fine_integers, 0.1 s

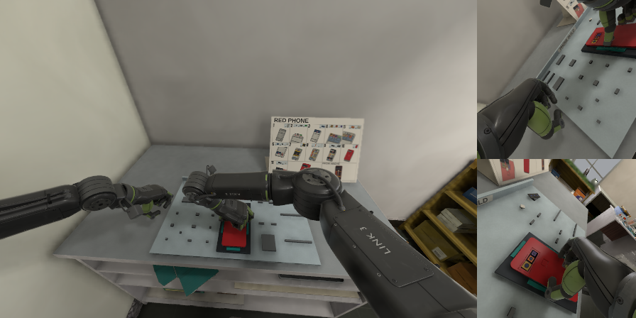R 420 39 38, 0 0 -100, 2 -100 0, 30, tips 17 15 108, 16 76 110, 6 43 74, -10 40 66, -21 39 60. L 421 300 71, 0 0 -100, -90 43 -1, 5, tips 17 -32 107, 18 -61 108, 6 -43 75, -10 -40 67, -21 -39 60. Base. Camera 109 10 559, 79 5 -61, 7 -100 0
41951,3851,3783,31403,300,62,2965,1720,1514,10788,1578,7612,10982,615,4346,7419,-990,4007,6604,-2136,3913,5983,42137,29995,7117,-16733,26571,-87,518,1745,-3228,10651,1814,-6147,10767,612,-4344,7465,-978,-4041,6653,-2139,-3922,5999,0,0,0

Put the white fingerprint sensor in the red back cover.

43241,2817,4477,31413,1175,40,1495,1672,2570,10636,1659,6811,10833,616,4347,7430,-980,4046,6565,-2121,3915,5967,42113,29974,7119,-16730,26564,-89,542,1738,-3208,10662,1776,-6139,10806,604,-4353,7501,-985,-4063,6623,-2117,-3925,6015,-8,-1,1
